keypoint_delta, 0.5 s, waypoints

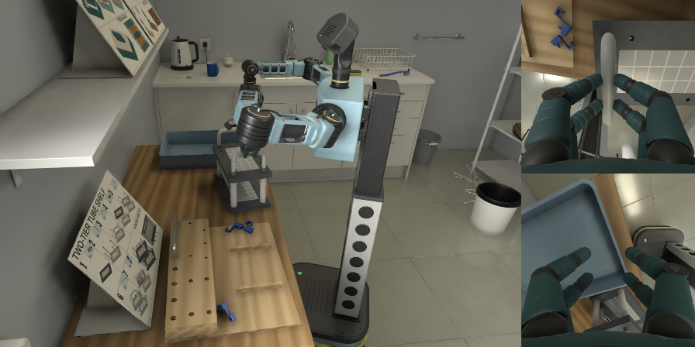R -39 645 1742, 0 100 -1, 97 0 -24, 39, tips 18 -28 131, 19 28 131, -19 27 131, -19 -28 131. L -29 611 1238, -1 100 0, -30 0 95, 10, tips 19 13 130, 19 -13 131, -19 -13 130, -19 13 130. Base. Camera 859, 1 49 87, 100 -2 0

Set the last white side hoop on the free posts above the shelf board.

R500500499495500502504499499i500501500m500500500r500500500 L500503500503500490497500509t500490496i500518492m500517493r500484493 B500500500
